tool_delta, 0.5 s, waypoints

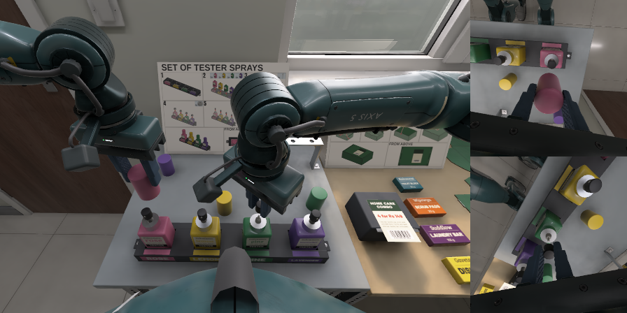R 44 324 203, 7 100 7, -73 0 68, 17. L -168 286 240, 0 100 1, -98 0 18, 40. Base. Head 0 45. Camera 508, 0 70 71, 100 0 0

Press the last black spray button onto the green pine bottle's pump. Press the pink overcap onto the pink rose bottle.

R500500500500500500493 L532499507500501500496 B500500500
